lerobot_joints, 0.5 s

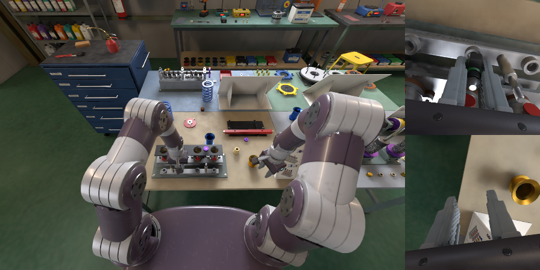R joints 20 6 41 112 0 21 45, 327 -289 937, 0 0 -100, 91 41 0, 38. L joints -12 29 40 96 1 15 11, 394 118 845, -1 0 -100, 0 100 0, 20. Torso joints 736. Base. Head 0 52. Camera 17 -1 1604, 61 0 -79, 0 -100 0
{"right_j1.pos": 20.5, "right_j2.pos": 5.8, "right_j3.pos": 40.7, "right_j4.pos": 112.5, "right_j5.pos": -0.3, "right_j6.pos": 21.2, "right_j7.pos": 45.5, "right_grip.pos": 40, "left_j1.pos": -11.8, "left_j2.pos": 29.2, "left_j3.pos": 40.1, "left_j4.pos": 95.9, "left_j5.pos": 1.0, "left_j6.pos": 15.1, "left_j7.pos": 11.2, "left_grip.pos": 21, "t1.pos": 735.6, "forward.pos": 0.0, "left.pos": 0.0, "turn_left.pos": 0.0, "pan.pos": -0.1, "tilt.pos": 52.0}

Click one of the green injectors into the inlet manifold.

{"right_j1.pos": 20.5, "right_j2.pos": 5.9, "right_j3.pos": 40.7, "right_j4.pos": 112.4, "right_j5.pos": -0.3, "right_j6.pos": 21.2, "right_j7.pos": 45.5, "right_grip.pos": 40, "left_j1.pos": -11.9, "left_j2.pos": 32.6, "left_j3.pos": 41.1, "left_j4.pos": 93.7, "left_j5.pos": 1.1, "left_j6.pos": 12.7, "left_j7.pos": 11.1, "left_grip.pos": 0, "t1.pos": 735.6, "forward.pos": 0.0, "left.pos": 0.0, "turn_left.pos": 0.0, "pan.pos": 0.1, "tilt.pos": 52.0}
